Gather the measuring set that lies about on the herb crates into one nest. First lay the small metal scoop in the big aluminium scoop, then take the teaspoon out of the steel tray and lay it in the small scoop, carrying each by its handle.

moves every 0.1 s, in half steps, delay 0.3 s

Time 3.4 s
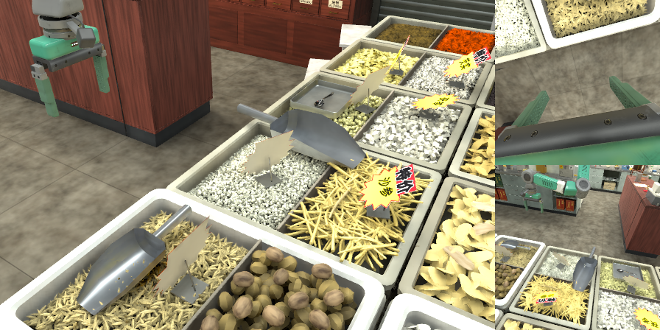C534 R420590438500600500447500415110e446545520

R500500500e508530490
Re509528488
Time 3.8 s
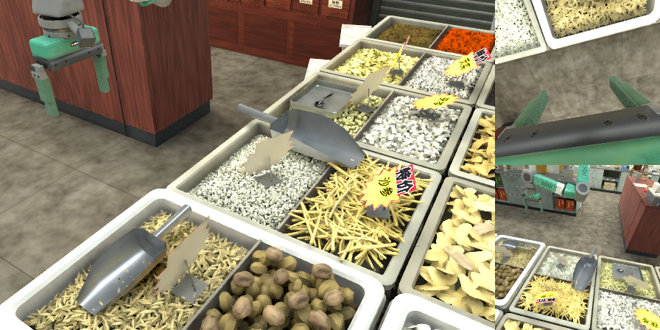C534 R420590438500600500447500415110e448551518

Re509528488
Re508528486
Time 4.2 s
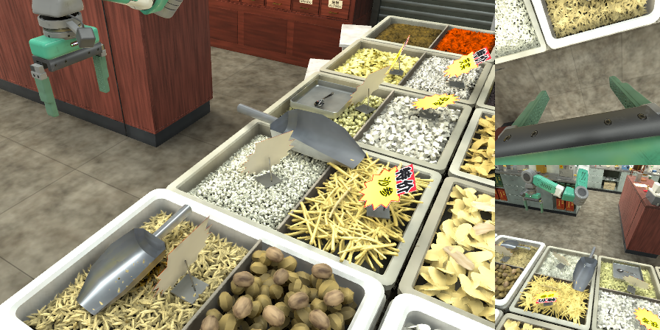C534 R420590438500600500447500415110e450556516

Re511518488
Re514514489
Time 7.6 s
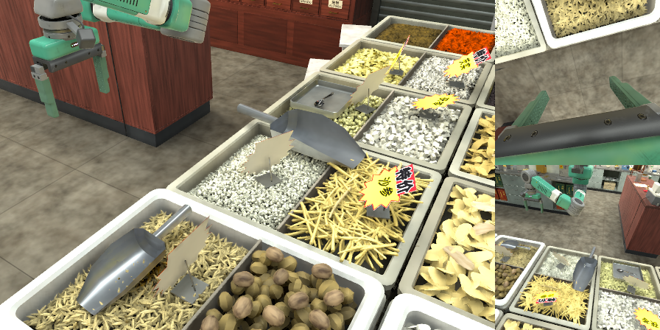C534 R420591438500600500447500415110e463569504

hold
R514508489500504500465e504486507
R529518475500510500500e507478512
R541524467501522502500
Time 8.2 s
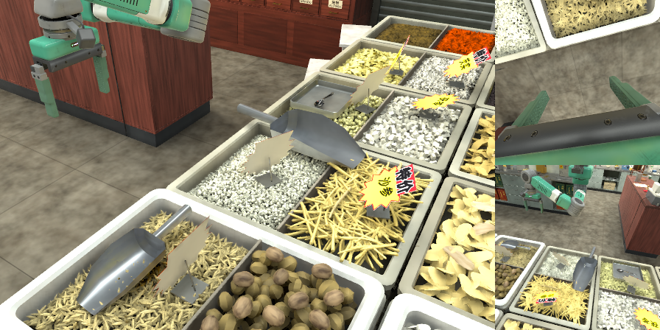C534 R420591438500600500447500415109e463568504

R538522470500540500500
R536522471500540500500
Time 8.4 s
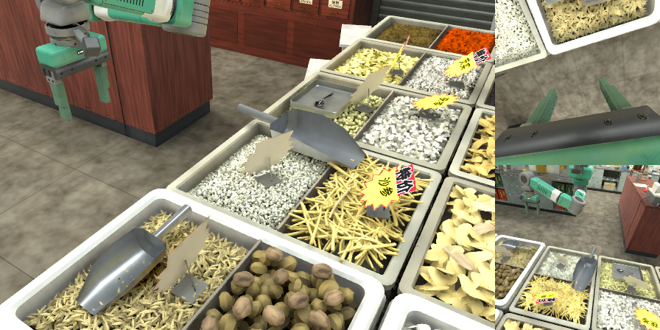C534 R424593434500600501441500419075e463566505

R534520472498540501500
R534520472499540503500
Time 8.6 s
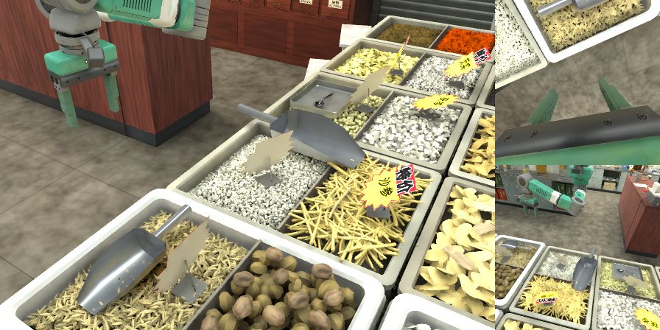C534 R428595431498600501431499427075e463568504

R534520472501540502500
R536520471500540500500
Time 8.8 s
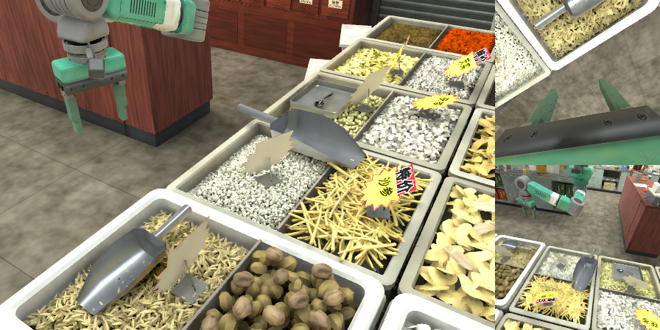C534 R432598428498600501422499438075e463569503

R537520472498540501500
R535520473499540503500
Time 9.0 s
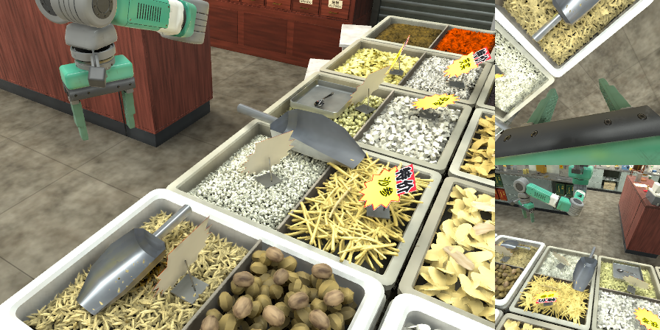C534 R436600425497600501414498449075e462570502

R534520472501538502500
R534522472500540500500
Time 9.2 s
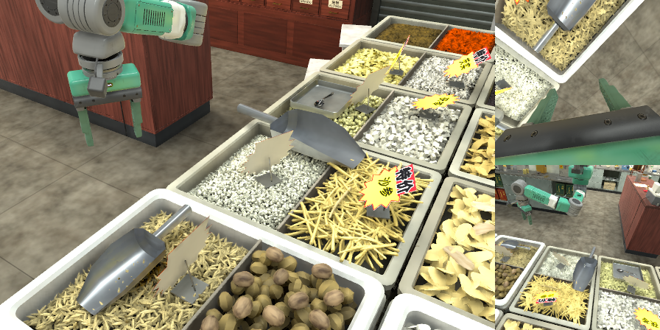C534 R439602422497600502408498462075e461570501

R534524472498540501500
R534524474498540501500
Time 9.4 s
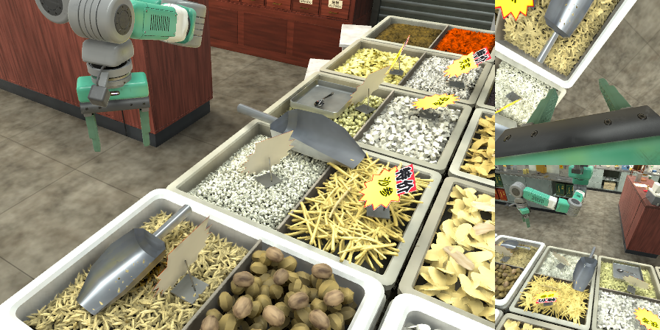C534 R443604420496600503403497475075e461570499

R534526474500538500500
R531528474500540500500
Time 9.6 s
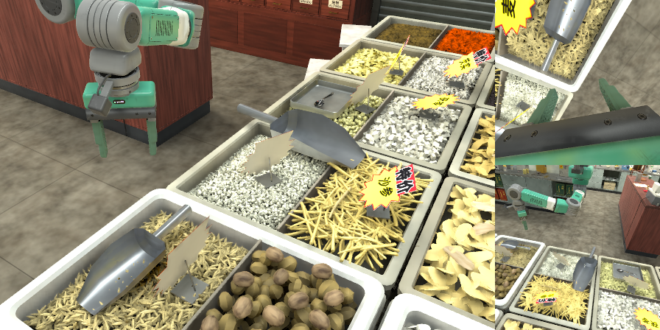C534 R446606417496600504401496489075e460570497

R529530475499540503500
R528534478499540503500
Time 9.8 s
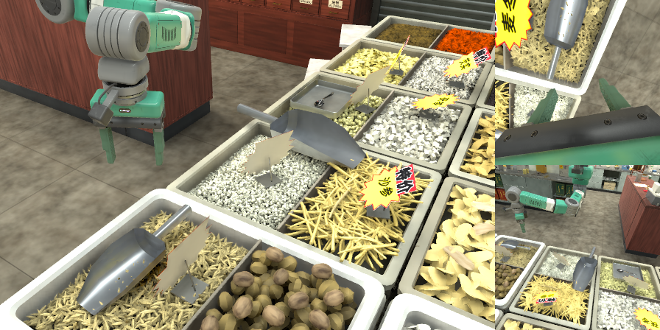C534 R450608414495600504400495503075e459571496

R528536480500540500500e494456487
R528542480500540500500e492458486
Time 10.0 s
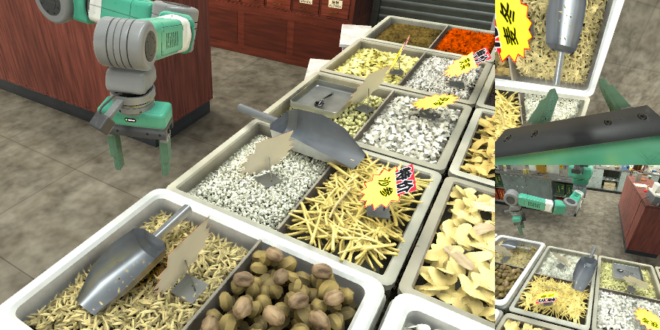C534 R453611411496600505402495517075e457571493

R531546481500536500500
R523558484499526503500
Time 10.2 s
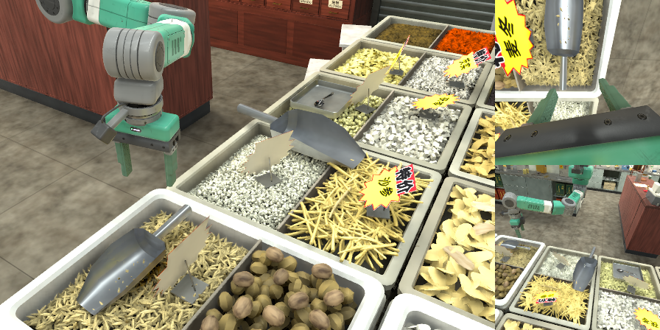C534 R456614409495600505405494530075e455572491

R516560488498516501500
R510550494
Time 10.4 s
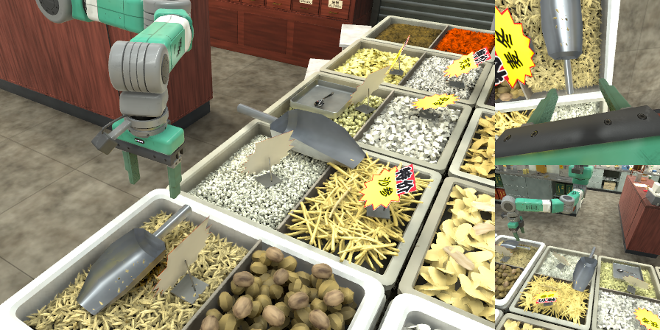C534 R459618407496600506410494543075e455566490

R503534498
R498516501
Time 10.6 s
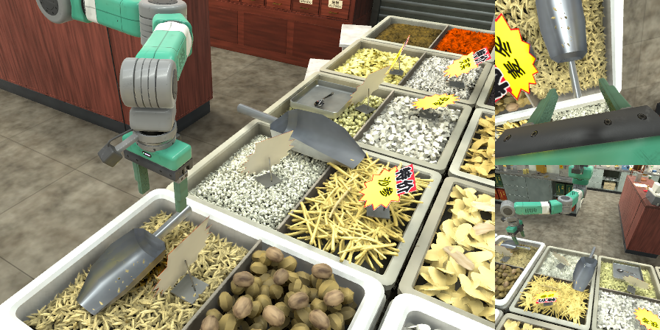C534 R461624405495600507415493552075e453568487

hold
hold
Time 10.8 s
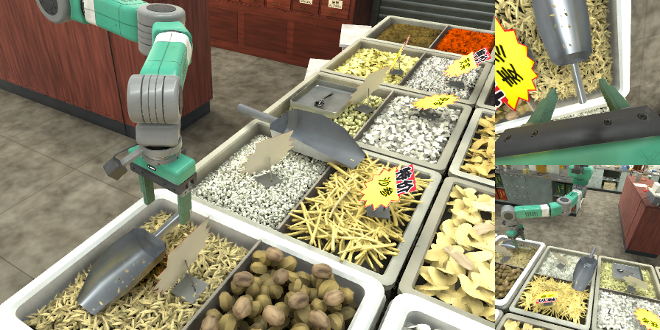C534 R462630405495600507417493555075e452571486

hold
R500518500500500500470
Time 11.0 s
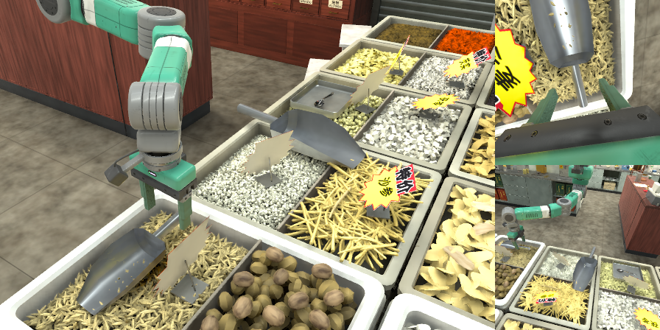C534 R462632405496600507417493555075e452573487

R498534501
R497544502502500499500
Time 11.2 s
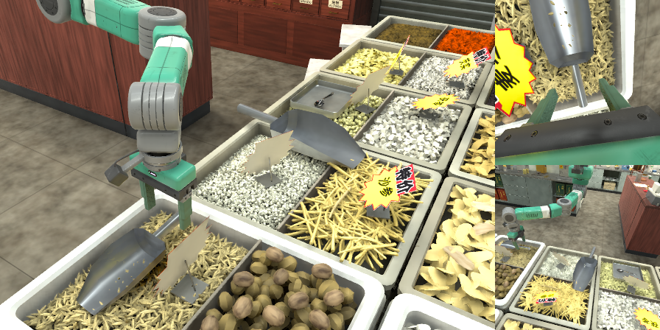C534 R462632405496600506417493555075e452573487

R497538502
R498530501
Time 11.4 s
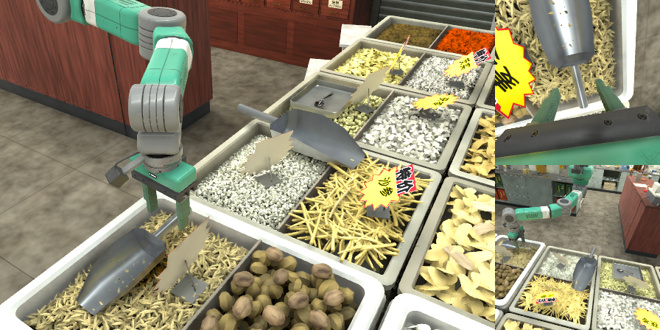C534 R462634405496600506417493555054e452573487

R499524503
hold
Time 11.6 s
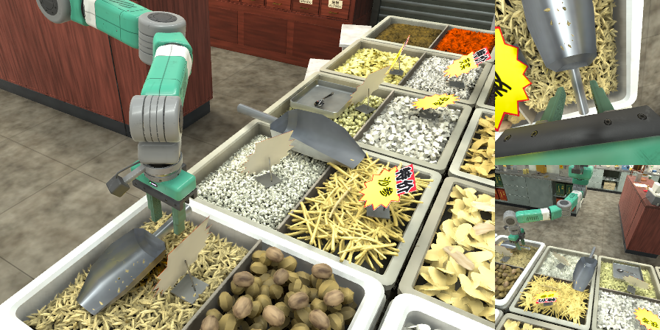C534 R462638405496600507417493555045e452576487

R500504500
hold
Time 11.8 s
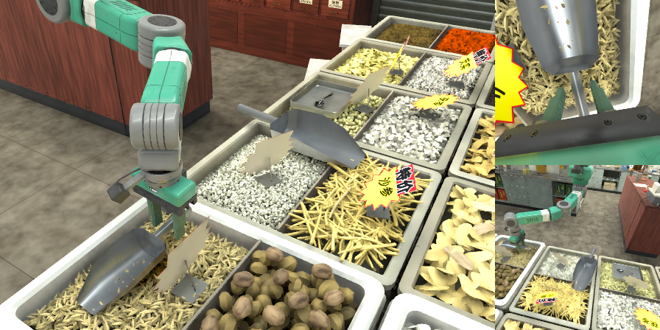C534 R462641405496600507417493555045e451577487

R500500500500500500460
R500500500500500500460
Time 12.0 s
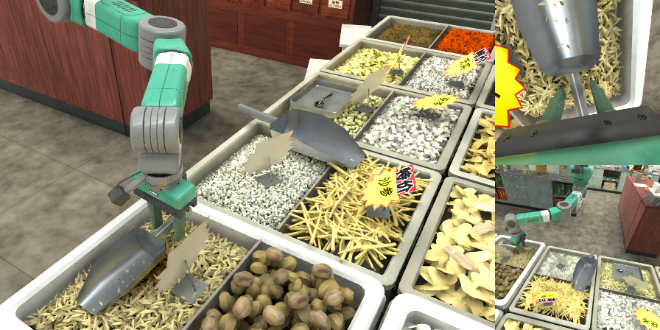C534 R461642405496600507417493555045e451578487

R500500500500500500465
hold
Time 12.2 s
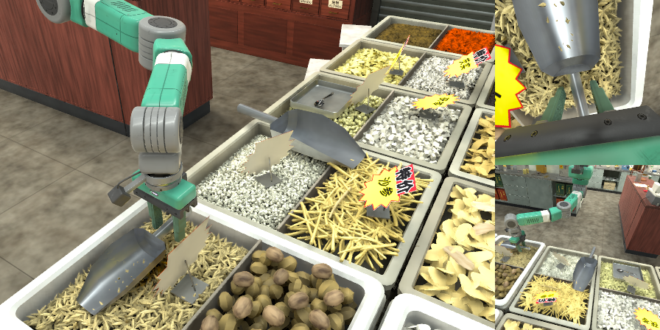C534 R462642405496600507417493555045e451578487

hold
hold
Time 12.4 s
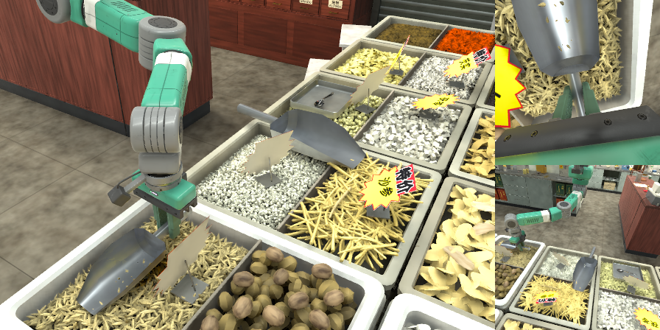C534 R462642405496600507417493555019e451578487

R500490500e503488501
R500472500
R502450499
R500436500
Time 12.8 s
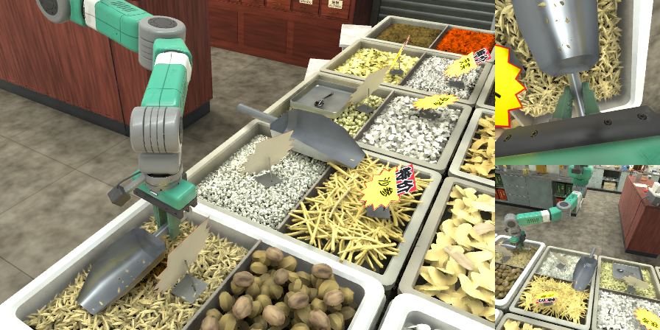C534 R462642405496600507417493555019e451578487

R500438500
R500452500
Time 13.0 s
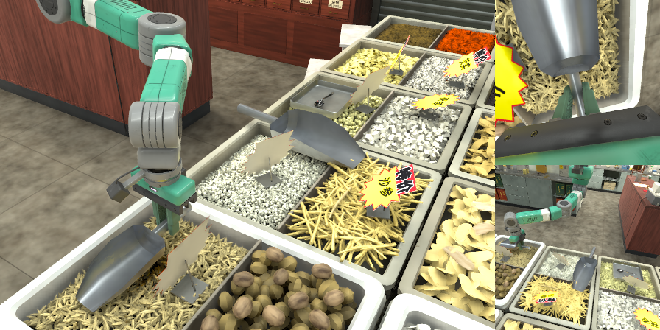C534 R462639405497600507417493555019e452576487

R500472500
R500488500
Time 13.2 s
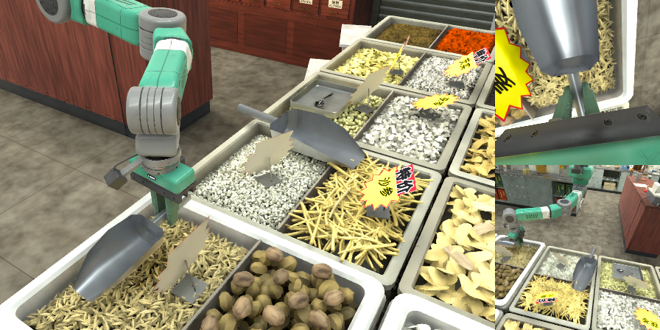C534 R461632405496600507417493555019e452574487

R500498500
hold
